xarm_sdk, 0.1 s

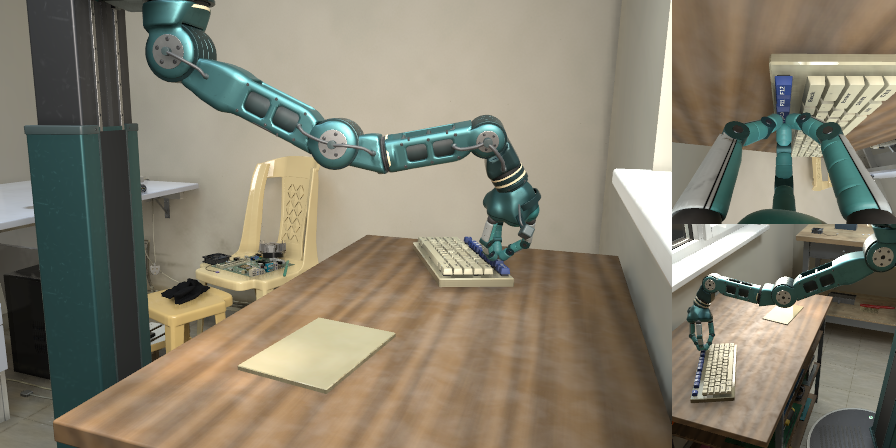R 689 14 55, -8 45 -89, -91 32 24, 1, tips 0 -11 154, 10 6 154, -3 2 150. Base. Camera 477 -1101 319, -9 98 -19, 100 9 0
arm.set_servo_cartesian([688.6, 14.2, 55.2, 164.7, 22.8, -115.5])
arm.set_gripper_position(3)
arm.move_thumb(0.0, -11.1, 153.6)
arm.move_index(9.8, 5.6, 154.2)
arm.move_middle(-2.9, 1.7, 150.1)
base.move(0.0, 0.0, 0.0)

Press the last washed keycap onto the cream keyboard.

arm.set_servo_cartesian([688.7, 14.2, 52.1, 164.7, 22.8, -115.5])
arm.set_gripper_position(0)
arm.move_thumb(0.0, 0.7, 148.2)
arm.move_index(-5.0, -3.2, 145.5)
arm.move_middle(3.7, -1.9, 145.8)
base.move(-0.1, 0.0, 0.0)
